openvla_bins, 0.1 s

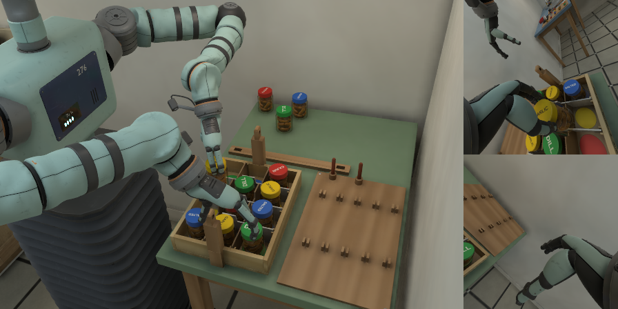R -7 124 742, 9 78 62, 93 17 -34, 81, tips 13 -10 103, 18 89 104, 3 90 105. L -41 23 991, 10 78 62, -23 -59 77, 41, tips 13 -11 105, 18 -64 105, 3 -65 106. Base. Camera 1624, -9 -78 -62

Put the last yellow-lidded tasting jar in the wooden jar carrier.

128 128 128 128 128 128 255 128 128 128 128 128 128 128 128 128 122 132 127 128 131 131 84 128 128 128 128 128 128 128 128 128 128 128 128
